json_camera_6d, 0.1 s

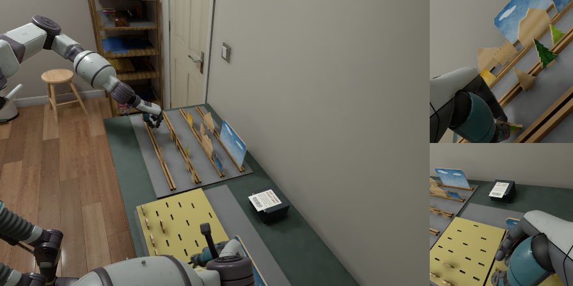R -31 296 675, -63 34 70, 74 -1 67, 19, tips 21 38 153, 30 78 154, 6 78 154. L -322 -97 1394, -3 64 77, -96 19 -19, 0, tips 21 -45 153, 25 -67 155, 9 -54 93. Base. Camera 881, 9 -78 -62
{"right": {"position": [-0.031, 0.296, 0.675], "rotation": [-0.234, -0.941, 0.247, 0.738, -0.007, 0.674], "gripper": 0.019, "thumb": [0.021, 0.038, 0.153], "index": [0.030, 0.078, 0.154], "middle": [0.006, 0.078, 0.154]}, "left": {"position": [-0.322, -0.097, 1.394], "rotation": [0.269, 0.743, -0.614, -0.963, 0.190, -0.192], "gripper": 0.000, "thumb": [0.021, -0.045, 0.153], "index": [0.025, -0.067, 0.155], "middle": [0.009, -0.054, 0.093]}, "base": [0.000, 0.000, 0.000]}

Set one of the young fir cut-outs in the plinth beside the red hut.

{"right": {"position": [-0.031, 0.296, 0.675], "rotation": [-0.234, -0.941, 0.247, 0.738, -0.006, 0.674], "gripper": 0.019, "thumb": [0.022, 0.038, 0.154], "index": [0.030, 0.078, 0.154], "middle": [0.006, 0.078, 0.155]}, "left": {"position": [-0.322, -0.097, 1.394], "rotation": [0.269, 0.743, -0.614, -0.963, 0.190, -0.192], "gripper": 0.000, "thumb": [0.022, -0.053, 0.151], "index": [0.026, -0.060, 0.152], "middle": [0.009, -0.053, 0.089]}, "base": [0.000, 0.000, 0.000]}
